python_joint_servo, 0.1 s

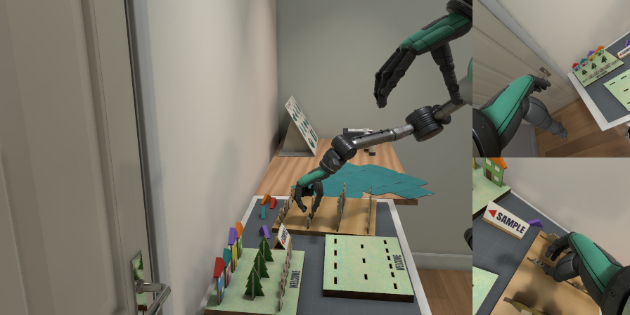R joints 42 35 -57 87 23 -64 54, 559 -164 83, 0 0 -100, 100 -9 0, 15, tips 15 32 124, 24 62 126, 6 62 125, -10 40 66, -21 39 59. L joints -4 79 51 116 86 -102 18, 348 430 506, 0 0 -100, -100 -1 0, 96, tips 15 12 123, 21 -106 124, 4 -106 125, -13 -107 122, -28 -104 102. Torso joints 387. Base. Camera 485 1252 621, 20 -95 -25, -98 -20 -4
right.servo_j([0.733, 0.608, -1.002, 1.518, 0.395, -1.112, 0.948])
right.gripper.move(0.015)
right.move_thumb(0.015, 0.032, 0.124)
right.move_index(0.024, 0.062, 0.126)
right.move_middle(0.006, 0.062, 0.125)
right.move_ring(-0.010, 0.040, 0.066)
right.move_little(-0.021, 0.039, 0.059)
left.servo_j([-0.063, 1.386, 0.897, 2.017, 1.508, -1.776, 0.309])
left.gripper.move(0.096)
left.move_thumb(0.015, 0.012, 0.123)
left.move_index(0.021, -0.106, 0.124)
left.move_middle(0.004, -0.106, 0.125)
left.move_ring(-0.013, -0.107, 0.122)
left.move_little(-0.028, -0.104, 0.102)
torso.move(0.387)
base.move(0.000, 0.000, 0.000)

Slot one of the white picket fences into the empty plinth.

right.servo_j([0.717, 0.594, -1.005, 1.485, 0.368, -1.079, 0.963])
right.move_thumb(0.015, 0.031, 0.125)
